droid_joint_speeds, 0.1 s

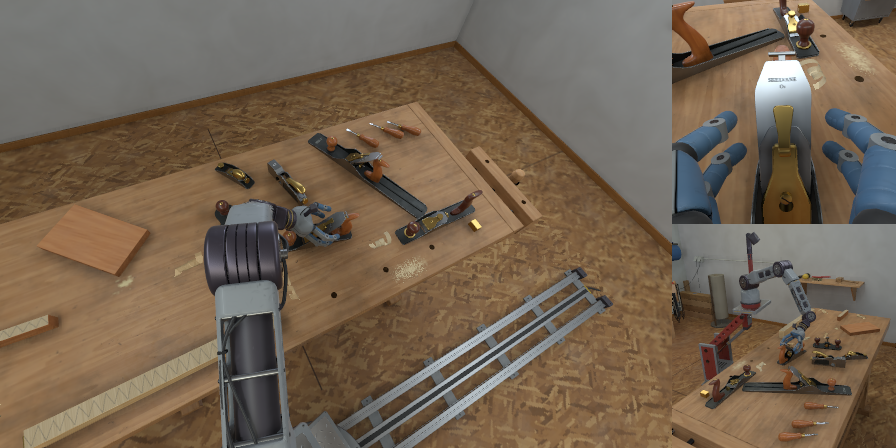R joints 29 65 81 107 -58 49, 672 -501 77, -32 -75 -57, -92 39 0, 86, tips 18 -53 147, 18 49 147, -18 49 147, -18 -49 147. Torso joints 555. Base. Camera 351 -156 948, 31 -37 -87, -61 -78 11

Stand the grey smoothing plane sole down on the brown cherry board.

[0.08, 0.13, -0.11, -0.07, 0.05, 0.01, 0.45, 0.000, 0.060, -0.001, 0.000, -0.136, 0.001, 0.000, -0.136, 0.001, 0.000, 0.136, 0.001, 0.000, 0.000, 0.000, 0.00]
